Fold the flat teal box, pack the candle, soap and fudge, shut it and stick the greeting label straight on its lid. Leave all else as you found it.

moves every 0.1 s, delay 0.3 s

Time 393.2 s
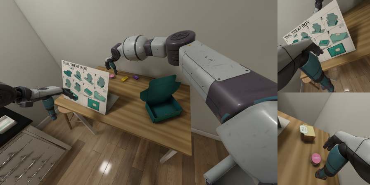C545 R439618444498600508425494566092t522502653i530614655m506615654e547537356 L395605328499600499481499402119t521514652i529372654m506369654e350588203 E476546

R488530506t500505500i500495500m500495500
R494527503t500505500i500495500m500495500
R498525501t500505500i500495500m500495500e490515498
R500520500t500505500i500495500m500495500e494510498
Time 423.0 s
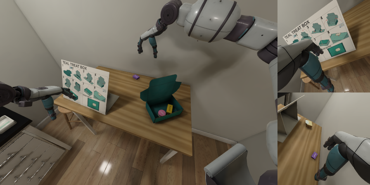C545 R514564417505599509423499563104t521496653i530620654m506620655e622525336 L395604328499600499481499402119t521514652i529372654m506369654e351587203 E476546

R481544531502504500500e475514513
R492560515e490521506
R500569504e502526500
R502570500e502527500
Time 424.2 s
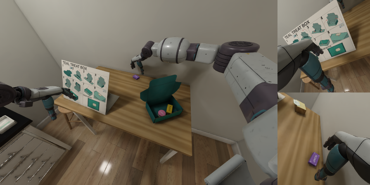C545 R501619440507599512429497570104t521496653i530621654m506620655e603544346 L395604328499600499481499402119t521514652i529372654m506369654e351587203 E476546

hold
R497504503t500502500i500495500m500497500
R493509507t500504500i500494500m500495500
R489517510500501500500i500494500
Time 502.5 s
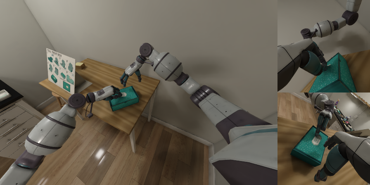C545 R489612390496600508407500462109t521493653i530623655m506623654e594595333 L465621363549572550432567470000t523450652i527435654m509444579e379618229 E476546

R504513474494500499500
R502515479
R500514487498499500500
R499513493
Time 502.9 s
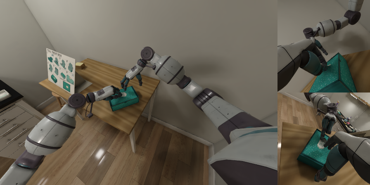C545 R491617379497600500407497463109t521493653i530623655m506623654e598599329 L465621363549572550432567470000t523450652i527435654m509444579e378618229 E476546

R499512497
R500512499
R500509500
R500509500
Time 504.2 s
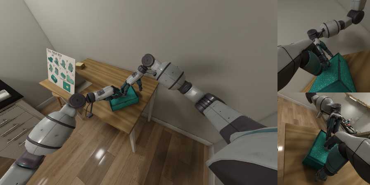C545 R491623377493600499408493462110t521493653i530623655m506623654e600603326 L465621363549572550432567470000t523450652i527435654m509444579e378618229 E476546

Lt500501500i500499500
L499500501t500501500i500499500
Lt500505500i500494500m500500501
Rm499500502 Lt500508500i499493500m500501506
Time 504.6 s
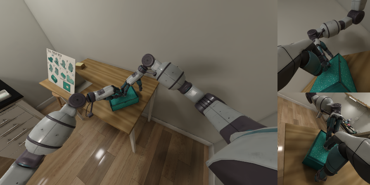C545 R491623377493600499408493462110t521493653i530623655m506623654e600603326 L466620364549572550432567470000t523452652i526434654m509444579e378618230 E476546

L498500500t499508500i498493500m500500507
L497500500t499507501m500500507
Lt499504501m500500507
Lm500500503
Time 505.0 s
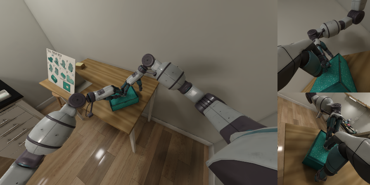C545 R491623377493600499408493462110t521493653i530623655m506623655e600603326 L466620363549572550432567470004t522460653i525427654m509445584e378618229 E476546

Li499499501m500500503
Rm499500501 Lt500499500m500500502
Lt500498499
Lm500501502
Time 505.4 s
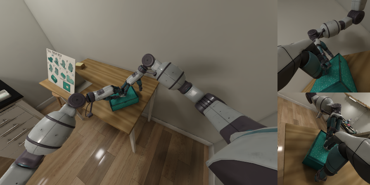C545 R491623377493600499408493462110t521493653i530623655m506623655e600603326 L465620363549571550432567470009t521464654i524425654m509444589e378618229 E476546

Lt500498500
L499501501t500497500
Rm500500501 L498501500m500500501
Rm500501500
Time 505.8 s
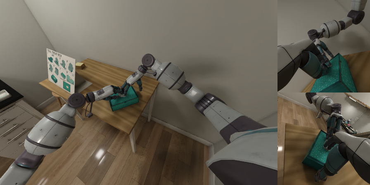C545 R491623377493600499408493462109t521493653i530623655m506623655e600603326 L465620363549572550432567470007t521462653i524424655m509445592e378618229 E476546

L498501500
L498502501
L498502501
Rm499500501 L498502500
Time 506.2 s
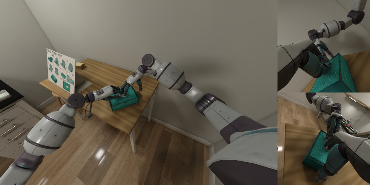C545 R491623377493600499408493462110t521493653i530623655m506623654e600603326 L465620363549572550432567470004t521460653i524424655m509445593e378618229 E476546

hold
L498502500
L498502501
Rm500500502 L497502500
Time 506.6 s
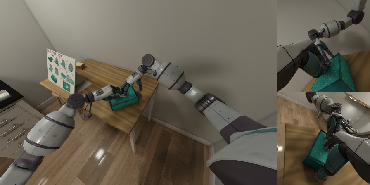C545 R491623377493600499408493462110t521493653i530623655m506624654e600603326 L464620363549572550432567470004t521459653i524424655m509445593e378618228 E476546

L497501500
L497501500
L496501500
L495501499
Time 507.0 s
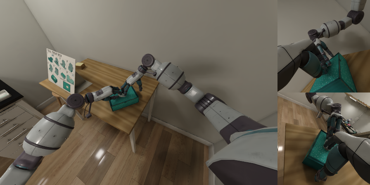C545 R491623377493600499408493462110t521493653i530623655m506624654e600602326 L463620362549572550432567470004t521459653i524424655m509445593e378618228 E476546

Rm500500501 L494501499
L494500499
L495500499
hold
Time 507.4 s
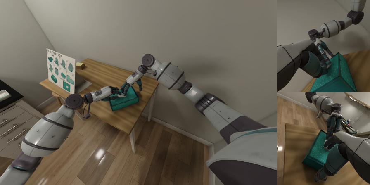C545 R491623377493600499408493462110t521493653i530623655m506623654e600603326 L462620362549572550432567470004t521459653i524424655m509445593e377618227 E476546

hold
hold
hold
hold
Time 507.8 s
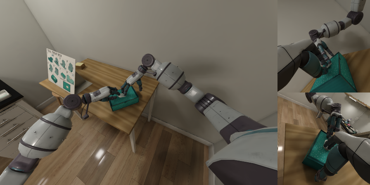C545 R491623377493600499408493462110t521493653i530623655m506623654e600603326 L460620361549572550432567470004t521459653i524424655m509445593e377618226 E476546

L499501502
hold
L499501502
Rm499499502
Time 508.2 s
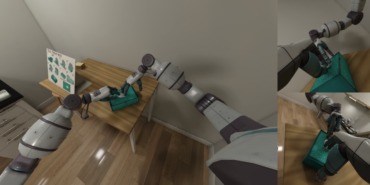C545 R491623377493600499408493462110t521493653i530623655m506623654e600603326 L460620361549572550432567470004t521459653i524424655m509445593e377618226 E476546

hold
hold
L494498499t500503500i500498499e494495498
L490494495t500506500i499494499
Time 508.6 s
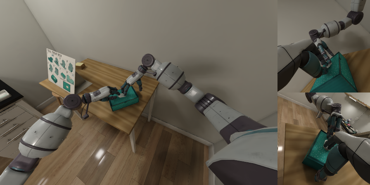C545 R491623377493600499408493462110t521493653i530623655m506623655e600603326 L460620361549572550432567470004t521459653i524424655m509445593e377618226 E476546

L489485486t500509500i499491500
Rm500500501 L493477477t500510500i498489500
L498469468t501511500i499489500
L503467464t501511500i499489500
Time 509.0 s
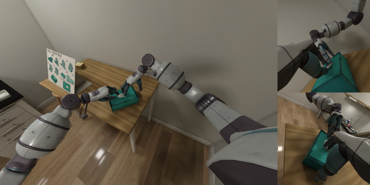C545 R491623377493600499408493462110t521493653i530623655m506623655e600603326 L458618360549572550432567470010t521463653i523421654m509445593e374616224 E476546

L505471467t500512500i499489500
L504477474t500512500i500489500e485484486
L503487486499501500500t500512500i500489500
L501495496t500511500i500489500
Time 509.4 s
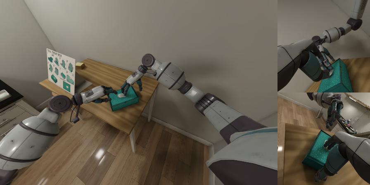C545 R491623377493600499408493462110t521493653i530623655m506623655e600603326 L458606347548572550432567470030t522477653i522407655m509445593e366609215 E476546

Rm499500500 Lt500511500i500489500
Lt500511500i500490500
Lt500509500i500491500
Rm500500501 Lt500506500
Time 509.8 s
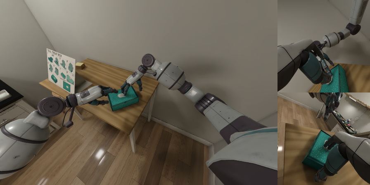C545 R491623377493600499408493462110t521493653i530623655m506623655e600603326 L459601341548572550432567470052t522491653i522392655m509445593e363606213 E476546

hold
R499506500500501495500
R498498500502501490500
R496490499504500486500m500499502
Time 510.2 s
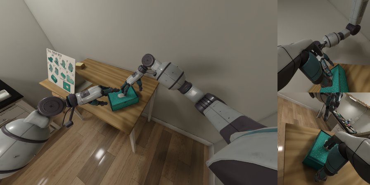C545 R491623377493600499408493462110t521493653i530623655m506624654e600602326 L459601342549572549432567470068t521502653i521382655m509445593e363606213 E476546

R492488497504500489500
R489490495
R489497494m500500499
R490502496
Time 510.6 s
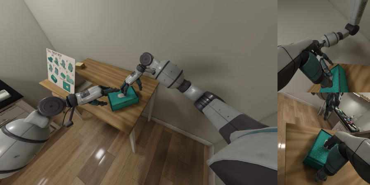C545 R490620376504600502408504462110t521493653i530623655m506624655e597599330 L459601341549572549432567470069t521502653i521381655m509445593e363606213 E476546

R493509498e497500501
R497511499e500501499
R500510500
R501510500
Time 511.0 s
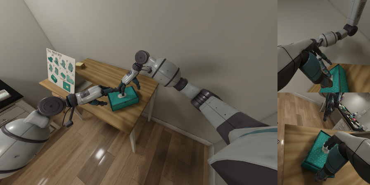C545 R486619374506600503407507463109t521493653i530623655m506623655e594599331 L459601341549572549432567470069t521502653i521381655m509445593e363606213 E476546

hold
R501507501m500502501
R501502501
R500496500m500502502
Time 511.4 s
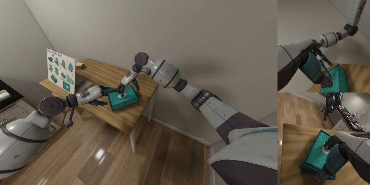C545 R485621374504600503407504463109t521493653i530623655m506622653e595600330 L459601342549572549432567470069t521502653i521381655m509445593e363606213 E476546

R495493498
R489492495
R487497494m500499499
R488502494m500499499
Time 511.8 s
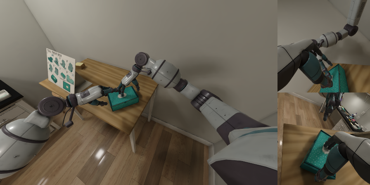C545 R485620374505600503407506463110t521493653i530623655m506624655e594599331 L459601341549572549432567470069t521502653i521381655m509445593e363606213 E476546

R493508496
R497511499
R500511500
R501510500
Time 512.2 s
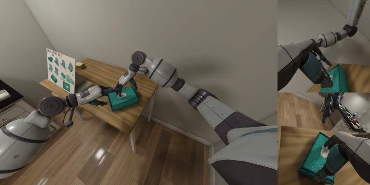C545 R481620372506600503408507463110t521493653i530623655m506623654e591600332 L459601341549572549432567470069t521502653i521381655m509445593e363606213 E476546

hold
R501507501
R501503501m500501502
R501497501
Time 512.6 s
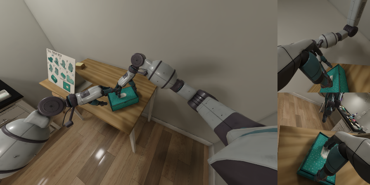C545 R480621372504600503407505463109t521493653i530623655m506623653e591601331 L459601342549572549432567470069t521502653i521381655m509445593e363606213 E476546

R502489501m500501502
R504480502m500501501
R509470505m500500499
R516466509500501500500
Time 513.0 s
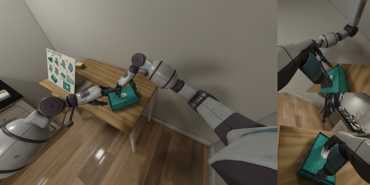C545 R481620372505600503407505463110t521493653i530623655m506624655e591600331 L459601341549572549432567470069t521502653i521381655m509445593e363606213 E476546

R524465516501504504500
R530469522502508508500
R536471530504511511500
R537474531504513513500
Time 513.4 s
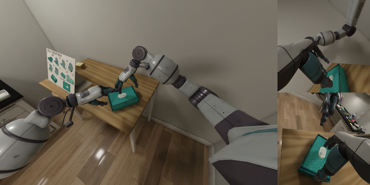C545 R485608374505600503407506463110t521493653i530623655m506624654e594595334 L459601341549572549432567470069t521502653i521381655m509445593e363606213 E476546

R532478528504512512500
R524484521503509510500
R513492512502505505500
hold
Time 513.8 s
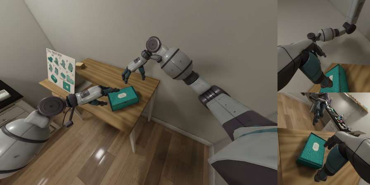C545 R498597386490599508403492478110t521493653i530623655m506624654e608592328 L459601341549572549432567470069t521502653i521381655m509445593e363606213 E476546

hold
hold
R500500500
hold
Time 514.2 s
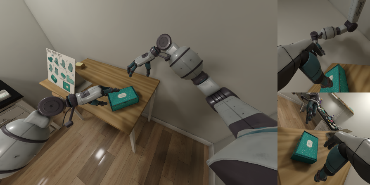C545 R503593390484598511402486484110t521493653i530623655m506624654e611592326 L459601341549572549432567470069t521502653i521381655m509445593e363606213 E476546

L500499498t500502500i500498500
L498495494t500506500i500494500
L495490488t500509500i500492499
L493484482t500507499i500494499
L491481479
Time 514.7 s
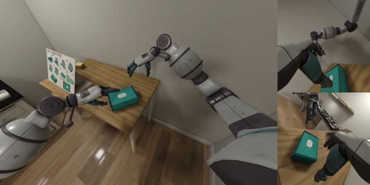C545 R503593390485598511402487484110t521493653i530623655m506624654e611592326 L458600340549572549432567470073t521505653i521378655m509445593e363606212 E476546

L491479477
L492480478
L493483481
L495487486
